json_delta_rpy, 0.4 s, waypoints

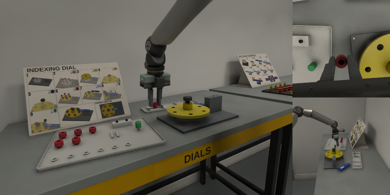R 279 -555 92, -1 -14 -99, -100 3 0, 25. Camera 587 10 260, -42 -88 -22, -89 44 -6

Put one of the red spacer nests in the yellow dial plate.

{"arm": {"position": {"x": -106.7, "y": -6.9, "z": -0.9}, "rotation": {"roll": -0.2, "pitch": -0.1, "yaw": 6.2}, "grip": 0.00}}
